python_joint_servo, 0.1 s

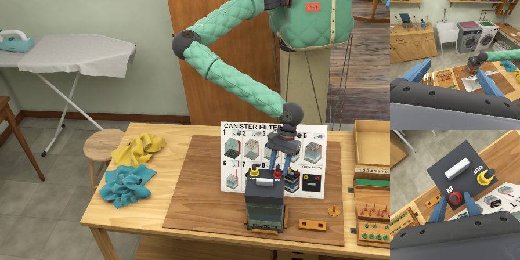R joints 94 48 -109 98 -121 74 96, 889 -338 239, 39 -29 -87, -61 -80 0, 42. L joints 67 39 -26 133 -118 90 26, 666 133 705, 75 -51 -43, -61 -78 -14, 110. Torso joints 809. Base. Camera 1973 -524 1394, -76 -6 -64, 3 99 -14
right.servo_j([1.632, 0.834, -1.900, 1.714, -2.109, 1.290, 1.680])
right.gripper.move(0.042)
left.servo_j([1.168, 0.673, -0.449, 2.314, -2.067, 1.571, 0.454])
left.gripper.move(0.110)
torso.move(0.809)
base.move(0.000, 0.000, 0.000)

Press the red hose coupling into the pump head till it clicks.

right.servo_j([1.674, 0.843, -1.901, 1.762, -2.084, 1.328, 1.694])
left.servo_j([1.165, 0.674, -0.448, 2.316, -2.068, 1.570, 0.454])
torso.move(0.810)
